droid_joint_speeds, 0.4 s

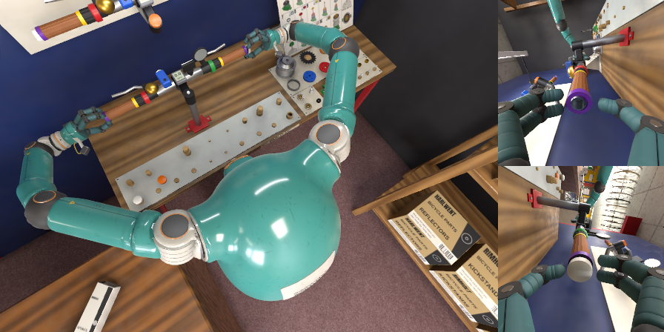R joints 94 72 -108 57 30 89 49, 569 -275 183, 8 100 2, -21 0 98, 41, tips 0 -30 129, 12 29 130, -12 28 130. L joints 91 71 -103 55 27 90 51, 566 275 179, 5 -100 2, 21 -1 -98, 45, tips 0 31 130, 12 -30 130, -12 -30 131. Torso joints 442. Base. Camera -67 134 932, 28 -21 -94, -54 -84 3

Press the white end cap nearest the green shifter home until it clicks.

[-0.11, -0.08, 0.03, -0.28, 0.00, 0.19, 0.03, 0.68, 0.000, 0.000, 0.000, 0.000, 0.000, 0.000, 0.000, 0.000, 0.000, 0.00, 0.00, 0.00, 0.00, 0.00, 0.00, 0.00, 0.64, 0.000, 0.000, 0.000, 0.000, 0.000, 0.000, 0.000, 0.000, 0.000, 0.000, 0.000, 0.000, 0.000]
